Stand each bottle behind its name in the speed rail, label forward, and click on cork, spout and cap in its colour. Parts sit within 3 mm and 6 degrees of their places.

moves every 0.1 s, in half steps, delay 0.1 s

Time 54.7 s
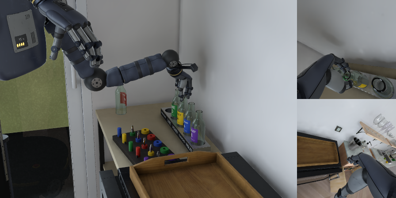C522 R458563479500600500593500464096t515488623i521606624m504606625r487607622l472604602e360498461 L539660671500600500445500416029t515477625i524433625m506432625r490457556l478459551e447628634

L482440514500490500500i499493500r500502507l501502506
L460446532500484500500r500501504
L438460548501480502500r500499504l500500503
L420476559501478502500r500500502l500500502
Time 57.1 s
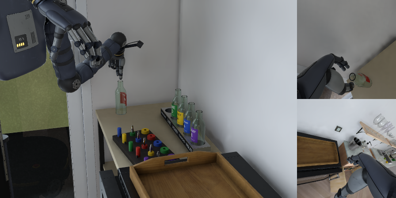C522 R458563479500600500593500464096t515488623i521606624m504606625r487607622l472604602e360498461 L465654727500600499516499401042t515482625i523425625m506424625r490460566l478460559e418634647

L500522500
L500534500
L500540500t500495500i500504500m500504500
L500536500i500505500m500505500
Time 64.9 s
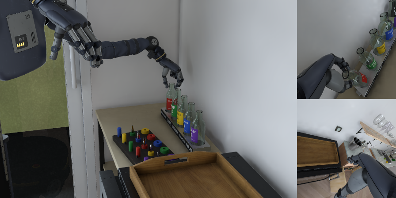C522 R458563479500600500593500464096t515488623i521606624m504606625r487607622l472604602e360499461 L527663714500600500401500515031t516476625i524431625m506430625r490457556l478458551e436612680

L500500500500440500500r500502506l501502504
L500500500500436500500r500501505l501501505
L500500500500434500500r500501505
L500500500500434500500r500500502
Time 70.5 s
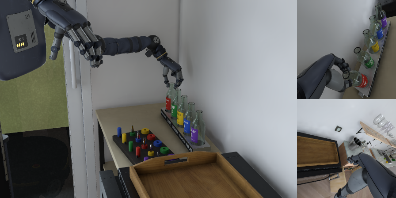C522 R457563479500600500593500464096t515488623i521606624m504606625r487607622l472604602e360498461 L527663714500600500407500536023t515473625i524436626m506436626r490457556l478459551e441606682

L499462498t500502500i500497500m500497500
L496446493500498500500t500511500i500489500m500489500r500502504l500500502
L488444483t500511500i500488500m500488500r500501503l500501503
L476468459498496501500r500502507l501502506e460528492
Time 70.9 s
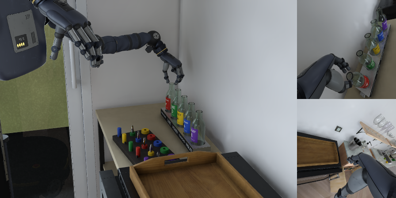C522 R458563479500600500593500464096t515488623i521606624m504606625r487607622l472604602e360498461 L527656714500600500407500536030t515476625i524431626m506431626r490457556l478459551e439606684

L463498438498494501500r500500504
L454528422501492502500r500500504l500500503
L450542417501492502500r500500502l500500502
L449548414498492501500r500500502l500500502
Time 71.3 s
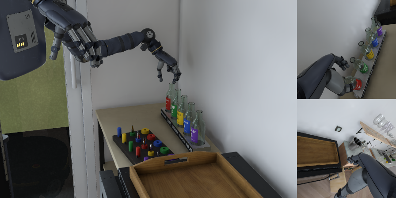C522 R458563479500600500593500464096t515488623i521606624m504606625r487607622l472604602e360498461 L520654702500600501405500532048t515485624i524422626m506422626r490458563l479460557e427614681

L449548414498494501500l501501502
L448548412500494500500r500501501
L449550414500492500500r500501501
L449550415500492500500r500501501
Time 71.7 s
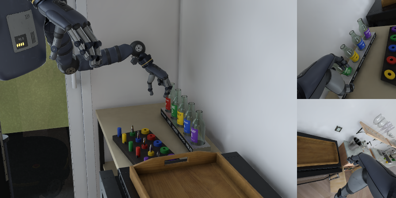C522 R457563479500600500593500464096t515488623i521606624m504606625r487607622l472604602e360498461 L509664684500600500404500527048t515485624i524422626m506422626r490459565l479461559e412624671

L450552417500492500500e440530433
L457560426500494500500e448526431
L463566436498494501500e457518440
L476560459e472506473
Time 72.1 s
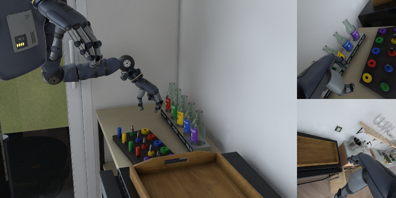C522 R457563479500600500593500464096t515488623i521606624m504606625r487607622l472604602e360498461 L499675667500600501402500521048t515485624i524422626m506422626r490460566l479461559e399631657

L490548482500496500500e484496503
L497528497
hold
hold
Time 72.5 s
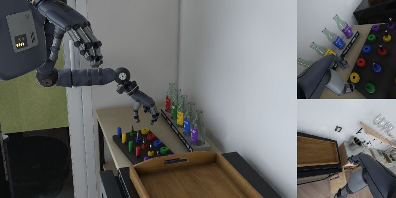C522 R458563479500600500593500464096t515488623i521606624m504606625r487607622l472604602e360498461 L496685661500600500402500518048t515485624i524422626m506422626r490460566l479461559e395631654

hold
L499510498
L502522499
L502532499
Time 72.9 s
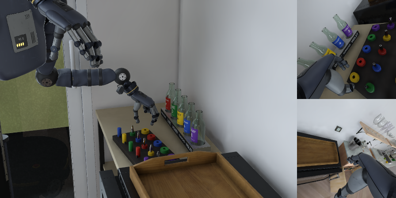C522 R457563479500600500593500464096t515488623i521606624m504606625r487607622l472604602e360498461 L496686661500600500402500518048t515485624i524422626m506422626r490460566l479461559e395631654

L502538499t500496500i500505500m500505500
L499536498t500495500i500506500m500506500
L499526498t500495500i500506500
L500512500t500496500i500506500m500506500
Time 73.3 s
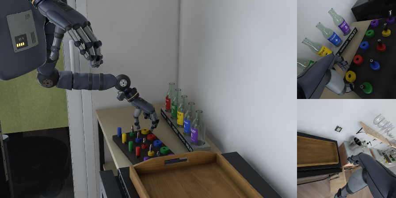C522 R458563479500600500593500464096t515488623i521606624m504606625r487607622l472604602e360498461 L496694661500600500402500518042t515482624i524425626m506425626r490460566l479461559e396632653

Lt500496500i500506500m500506500
Lt500496500i500506500m500506500
L500500500t500496500i500507500m500506500
Lt500499500i500502500m500501500
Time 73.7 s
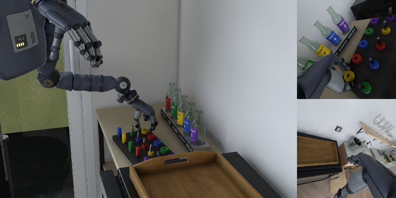C522 R457563479500600500593500464096t515488623i521606624m504606625r487607622l472604602e360498461 L496695661500600500402500518031t515478624i524432626m506432626r490460566l479461559e396632653

Lt501486497i499507498m500506497r500500499l500500499
Lt503471491i498513495m500512494r500500497l500500498
Lt504461485i497519493m499517492l501500497
Lt504463485r500500497
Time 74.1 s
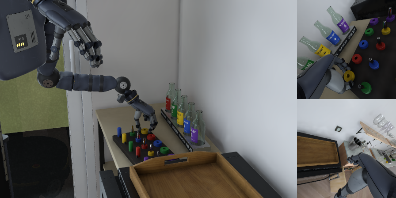C522 R457563479500600500593500464096t515488623i521606624m504606625r487607622l472604602e360498461 L496695661500600500402500518027t515477624i524434626m506434625r490460564l479461558e396632653

Lt504463485i497520493m499518492r500500497l501499497
hold
Lr500500497l500500498
L500498500r500499497l500500498
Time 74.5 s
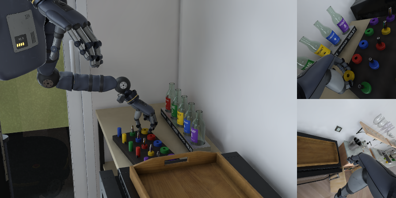C522 R457563479500600500593500464096t515488623i521606624m504606625r487607622l472604602e360498461 L496695661500600500402500518026t515475624i524434626m505435625r490460561l479460555e396632653

L500484500
L501466502
L501444502r499499498l500499498
L505426503
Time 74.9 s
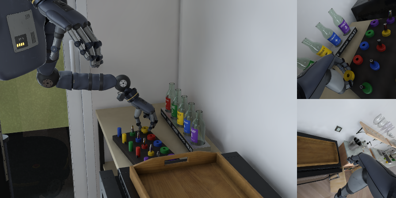C522 R458563479500600500593500464096t515488623i521606624m504606625r487607622l472604602e360498461 L496692661500600500402500518026t515475624i525434626m505435625r490459558l479460553e396631654

L516410503
L527402506i496521492m501517493r500499499l500499499
L544404511e547496529
L557412515e566494529
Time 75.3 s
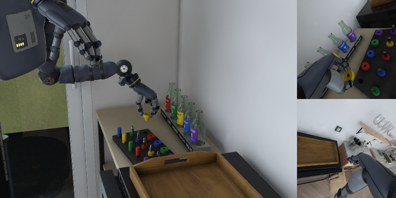C522 R457563479500600500593500464096t515488623i521606624m504606625r487607622l472604602e360498461 L499674661500600500402500518026t515475624i524434626m505435625r490458556l478459551e397630658

L571422517e582490532
L580434520e592484531
L589446522e599480527
L594452524e600474522
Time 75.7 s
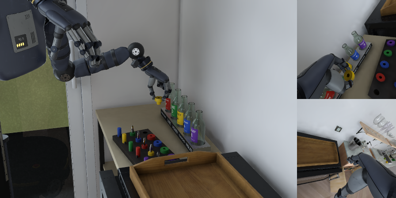C522 R457563479500600500593500464096t515488623i521606624m504606625r487607622l472604602e360498461 L513657665500600500402500518026t515475624i523434626m507434625r490458556l478459551e414628664

L593460522e596470517
L587466522e587468510
L567482518
L545494510
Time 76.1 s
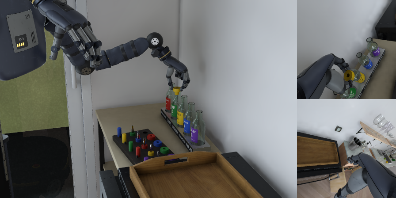C522 R458563479500600500593500464096t515488623i521606624m504606625r487607622l472604602e360498461 L533648670499600500402499518026t515475624i523434626m507434625r490458556l478459551e434622668

L522500503
hold
L498500501
hold
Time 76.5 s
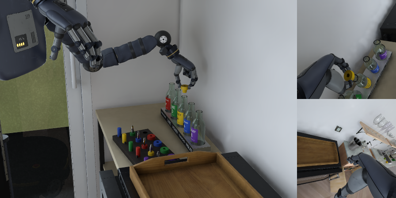C522 R458563479500600500593500464096t515488623i521606624m504606625r487607622l472604602e360498461 L539647671500600500402500518026t515475624i523434626m507434625r490458556l478459551e440619668

hold
hold
L500502500
L499502498
hold
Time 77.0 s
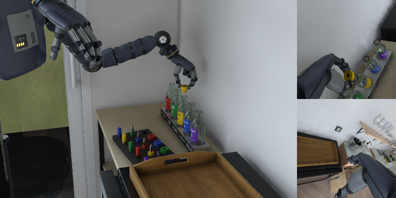C522 R458563479500600500593500464096t515488623i521606624m504606625r487607622l472604602e360498461 L539648671500600500402500518026t515475624i523434626m507434625r490458556l478459551e440619668

hold
hold
L501506502
L501514502
L500518500
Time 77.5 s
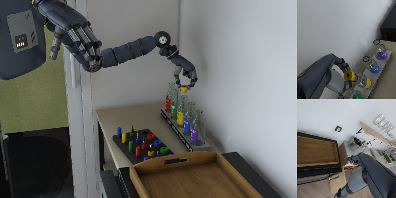C522 R458563479500600500593500464096t515488623i521606624m504606625r487607622l472604602e360498461 L539648671500600500402500518026t515475624i523434626m507434625r490458556l478459551e440619668

L500516500
L500514500
L500514500
L500518500
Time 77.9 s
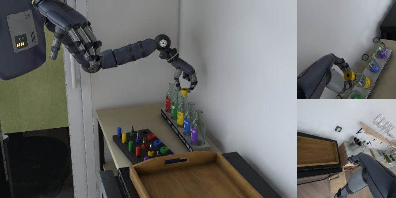C522 R458563479500600500593500464096t515488623i521606624m504606625r487607622l472604602e360498461 L539652671500600500402500518026t515475624i523434626m507434625r490458556l478459551e439620667

L500522500
L498524501
L498522501
L498520501499500503500
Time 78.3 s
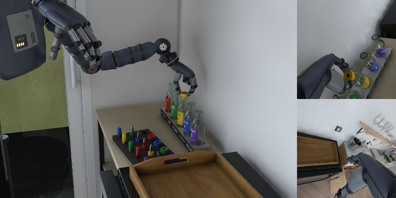C522 R458563479500600500593500464096t515488623i521606624m504606625r487607622l472604602e360498461 L539656671500600500402500518026t515475624i523434626m507434625r490458556l478459551e439621666

L498526501
L498532501
L498536501499502504500
L496536501i498520493m499518492r500499500
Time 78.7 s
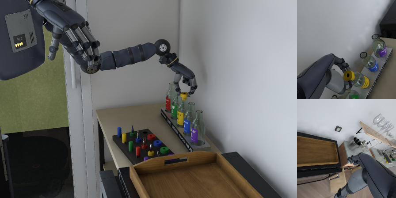C522 R457563479500600500593500464096t515488623i521606624m504606625r487607622l472604602e360498461 L539657671501600500402501518026t515476624i523435625m507435625r490458556l478459551e439621666

L496536501
hold
hold
L496542499
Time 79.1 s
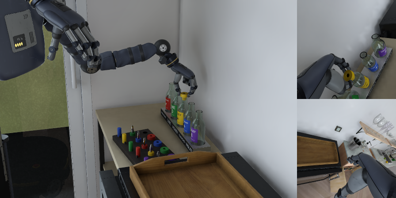C522 R456563479500600500593500465096t515488623i521606624m504606625r487607622l472604602e360498461 L539657671501600500402501519026t515476624i525435625m507435624r490457556l478459551e439621666

L494548500500500506500
L494548500
hold
hold
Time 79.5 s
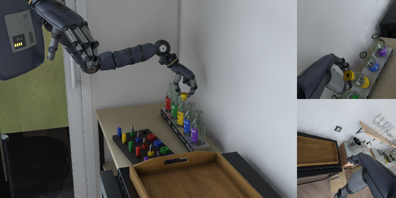C522 R456563478500600500593500464096t515488623i521606624m504606625r487607622l472604602e360498461 L539657671501600500402501518026t514476624i525436625m507435624r490457556l478459551e439621666

L496532501
L496518501499500504500
L498510501
L498504501500500500500t503471491i497514496m499513495
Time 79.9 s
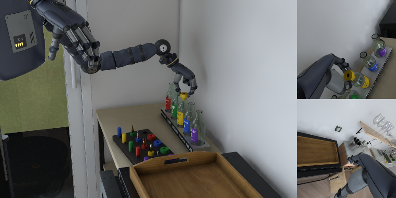C522 R457563479500600500593500464096t515488623i521606624m504606625r487607622l472604602e360498461 L539657671500600500402500518026t514476624i525435625m507435624r490457556l478459551e439621666

L498502501t501490498i499505499m499505499
L500502500t500501500i500499500m500499500
L500502500t500502500i500498500m500498500
L500498500t500500499i500500499m500500499
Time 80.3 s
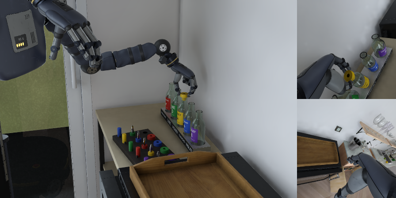C522 R457563479500600500593500464096t515488623i521606624m504606625r487607622l472604602e360498461 L539657671500600500402500518029t514478624i526434625m507434625r490457556l478459551e438621666

L500484500t500500499i500499500m500499500
L497468499t500505500i500493500m500494500r500501501l500501501
L490460489t501509500i499488500m500487500r500500503l501502503
L479472473t501507501m500490500r500502506l501502505
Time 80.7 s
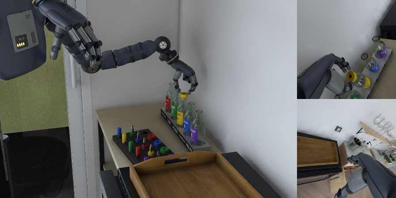C522 R458563479500600500593500464096t515488623i521606624m504606625r487607622l472604602e360498461 L539652671500600500402500518036t514481624i526430625m507430625r490457557l478459551e439620667

L464500453t501502501i498495500r500501503
L452526436i499499500r500503504
L447544427r500502504l500499503e443540462
L446552425t500499500l500500504
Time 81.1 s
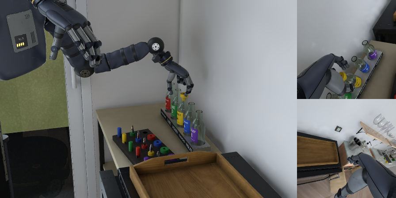C522 R458563479500600500593500464096t515488623i521606624m504606625r487607622l472604602e360498461 L530654660500600500402500518048t515485625i524422625m507422625r490460562l479461556e432624665

L445560427l500500503
L446562429r500499501
L448564431r500499501
L451568434
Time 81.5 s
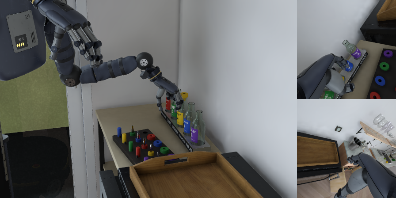C522 R457563479500600500593500464096t515488623i521606624m504606625r487607622l472604602e360498461 L519666645500600500402500518048t515484625i524422625m507422625r490460565l478461559e419631656

L456572441
L462572449e459508471
L474562464e473500496
L486546483e487498506
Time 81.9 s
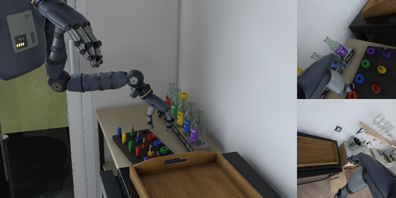C522 R457563479500600500593500464096t515488623i521606624m504606625r487607622l472604602e360498461 L510681633500600500402500519048t515484625i524422625m507422625r490460566l478461559e408635648

L496524495
L500508500
hold
hold
hold
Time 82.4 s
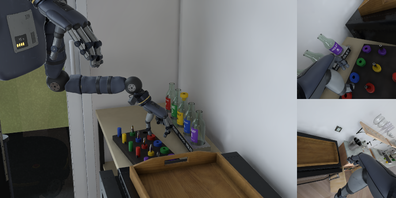C522 R458563479500600500593500464096t515488623i521606624m504606625r487607622l472604602e360498461 L509686632500600500402500518048t515484625i524422625m507422625r490460566l478461559e407634649

L500500500
L500506500
L502514499
L502526499
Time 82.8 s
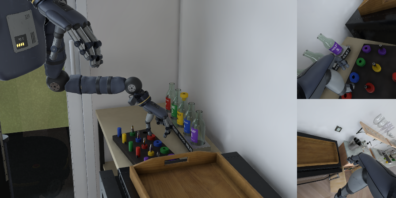C522 R457563479500600500593500464096t515488623i521606624m504606625r487607622l472604602e360498461 L509686632500600500402500518048t515484625i524422625m507422625r490460566l478461559e407634649

L502536499
L499538498t500495500i500505500m499505500
L500532500
L500520500t500495500i500505500
